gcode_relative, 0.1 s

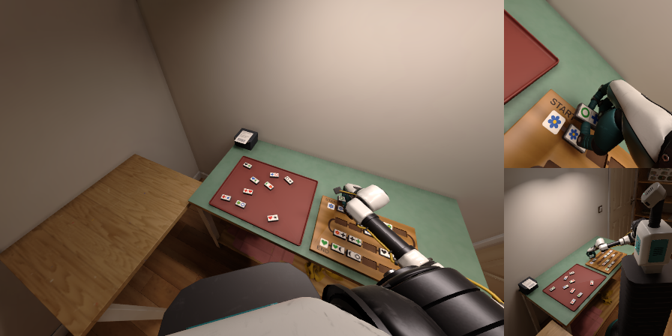R 369 -519 56, 0 0 -100, 87 -50 0, 13, tips 17 27 107, 17 66 108, 6 45 62, -10 43 55, -22 42 51. Base. Camera 67 -23 744, 65 -14 -75, -21 -98 0

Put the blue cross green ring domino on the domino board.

G91 G1 X0.0 Y0.0 Z0.0 A0.0 B0.0 C0.0 S0.0
M100 (base) 2.6 1.7 -2.4
